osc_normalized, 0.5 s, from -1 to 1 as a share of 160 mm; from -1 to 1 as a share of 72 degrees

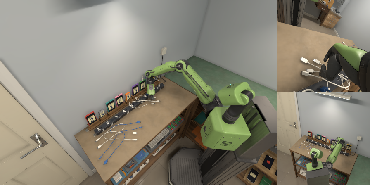R 489 -384 63, 3 -7 -100, -15 99 -7, 6, tips 18 32 106, 18 62 108, 6 43 74, -10 40 66. Base. Camera 478 510 1041, 10 -69 -72, -99 -12 -3

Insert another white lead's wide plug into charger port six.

[-0.044, -0.008, -0.178, 0.000, 0.000, 0.000, 0.88, 0.000, 0.000, 0.000, 0.000, 0.000, 0.000, 0.000, 0.000, 0.000, 0.000, 0.000, 0.000, 0.000, 0.000, 0.000]
